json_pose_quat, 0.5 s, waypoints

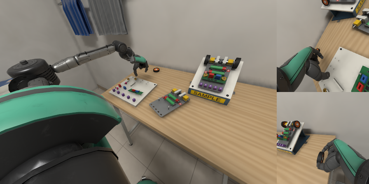R 663 -119 936, -16 69 -70, 98 22 0, 28, tips 15 17 124, 15 73 125, 6 46 62, -10 43 56, -22 41 51. L 474 536 946, 6 19 -98, -98 18 -3, 37, tips 15 -11 124, 15 -83 125, 7 -44 74, -10 -40 66, -22 -40 59. Base. Head 52 33. Camera 133 70 1259, 41 66 -63, 77 -62 -14
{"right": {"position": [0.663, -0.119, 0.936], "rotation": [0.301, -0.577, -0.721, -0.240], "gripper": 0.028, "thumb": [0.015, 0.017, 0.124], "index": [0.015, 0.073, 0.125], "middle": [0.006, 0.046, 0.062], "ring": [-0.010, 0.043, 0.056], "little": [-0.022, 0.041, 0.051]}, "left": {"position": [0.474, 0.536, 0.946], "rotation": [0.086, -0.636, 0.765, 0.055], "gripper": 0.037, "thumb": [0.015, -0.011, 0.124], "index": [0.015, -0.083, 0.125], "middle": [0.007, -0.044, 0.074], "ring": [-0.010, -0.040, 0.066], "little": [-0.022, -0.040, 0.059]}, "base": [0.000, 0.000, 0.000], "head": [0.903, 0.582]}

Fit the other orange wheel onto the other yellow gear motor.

{"right": {"position": [0.662, -0.119, 0.936], "gripper": 0.012, "thumb": [0.015, 0.029, 0.123], "index": [0.017, 0.062, 0.123], "ring": [-0.010, 0.044, 0.055], "little": [-0.021, 0.041, 0.051]}, "left": {"position": [0.602, 0.572, 0.942], "rotation": [0.266, -0.455, 0.840, 0.129], "gripper": 0.041, "thumb": [0.015, -0.008, 0.124], "index": [0.015, -0.086, 0.125], "ring": [-0.010, -0.040, 0.065], "little": [-0.021, -0.040, 0.059]}}
